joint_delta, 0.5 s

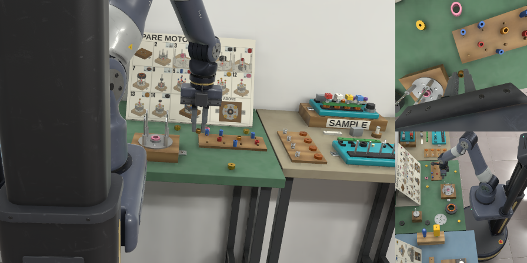R joints 38 39 103 0 37 -36, 365 -240 67, 0 0 -100, -4 -100 0, 15. Torso joints 521. Base. Camera -681 -148 491, 92 -8 -38, -6 -100 7

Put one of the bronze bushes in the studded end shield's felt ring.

R386397651501454613485
